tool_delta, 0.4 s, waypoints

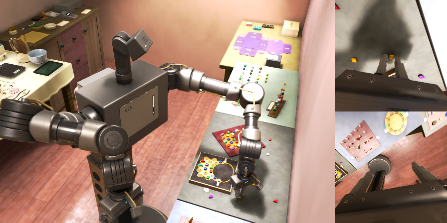R -123 802 548, 0 100 0, -66 0 -75, 110. L 338 1179 946, 0 100 0, -92 0 -40, 21. Camera 1206, 0 60 80, 100 0 0

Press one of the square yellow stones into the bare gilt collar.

R500500500500500500500 L500502509500500500500
